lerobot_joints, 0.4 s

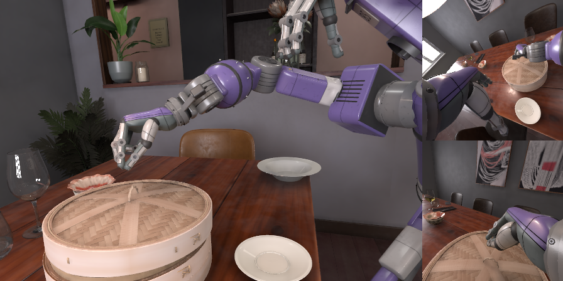R joints -30 143 58 76 56 -37 102, 779 -207 981, 48 30 -82, 82 -48 31, 0, tips 15 41 125, 24 52 126, 6 52 125, -10 40 66. L joints 159 14 -70 88 -95 109 -108, 485 -22 1169, 0 0 -100, -100 0 0, 96, tips 15 12 123, 21 -106 124, 4 -106 125, -13 -107 122. Torso joints 278. Camera 828 317 1126, -40 -89 -22, -91 42 -5
{"right_j1.pos": -29.8, "right_j2.pos": 143.5, "right_j3.pos": 58.4, "right_j4.pos": 76.4, "right_j5.pos": 56.3, "right_j6.pos": -37.5, "right_j7.pos": 101.9, "right_grip.pos": 0, "right_thumb_x.pos": 15.2, "right_thumb_y.pos": 40.9, "right_thumb_z.pos": 124.6, "right_index_x.pos": 23.8, "right_index_y.pos": 51.5, "right_index_z.pos": 125.9, "right_middle_x.pos": 6.3, "right_middle_y.pos": 51.6, "right_middle_z.pos": 125.3, "right_ring_x.pos": -10.0, "right_ring_y.pos": 40.0, "right_ring_z.pos": 66.2, "left_j1.pos": 158.5, "left_j2.pos": 14.3, "left_j3.pos": -69.7, "left_j4.pos": 87.5, "left_j5.pos": -95.0, "left_j6.pos": 109.1, "left_j7.pos": -108.3, "left_grip.pos": 100, "left_thumb_x.pos": 15.0, "left_thumb_y.pos": 12.0, "left_thumb_z.pos": 123.1, "left_index_x.pos": 21.1, "left_index_y.pos": -105.7, "left_index_z.pos": 124.2, "left_middle_x.pos": 4.0, "left_middle_y.pos": -106.2, "left_middle_z.pos": 125.3, "left_ring_x.pos": -12.6, "left_ring_y.pos": -106.9, "left_ring_z.pos": 121.5, "t1.pos": 278.4}

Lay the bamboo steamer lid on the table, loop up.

{"right_j1.pos": -32.4, "right_j2.pos": 144.6, "right_j3.pos": 62.0, "right_j4.pos": 75.6, "right_j5.pos": 56.4, "right_j6.pos": -43.7, "right_j7.pos": 95.4, "right_grip.pos": 19, "right_thumb_x.pos": 14.8, "right_thumb_y.pos": 29.9, "right_thumb_z.pos": 124.6, "right_index_x.pos": 23.9, "right_index_y.pos": 64.4, "right_index_z.pos": 125.7, "right_middle_x.pos": 6.3, "right_middle_y.pos": 64.6, "right_middle_z.pos": 125.1, "right_ring_x.pos": -10.1, "right_ring_y.pos": 40.1, "right_ring_z.pos": 66.6, "left_j1.pos": 158.4, "left_j2.pos": 14.4, "left_j3.pos": -69.7, "left_j4.pos": 87.6, "left_j5.pos": -95.0, "left_j6.pos": 109.1, "left_j7.pos": -108.3, "left_grip.pos": 100, "left_thumb_x.pos": 15.0, "left_thumb_y.pos": 12.0, "left_thumb_z.pos": 123.1, "left_index_x.pos": 21.1, "left_index_y.pos": -105.7, "left_index_z.pos": 124.2, "left_middle_x.pos": 4.0, "left_middle_y.pos": -106.2, "left_middle_z.pos": 125.3, "left_ring_x.pos": -12.6, "left_ring_y.pos": -106.9, "left_ring_z.pos": 121.5, "t1.pos": 278.9}
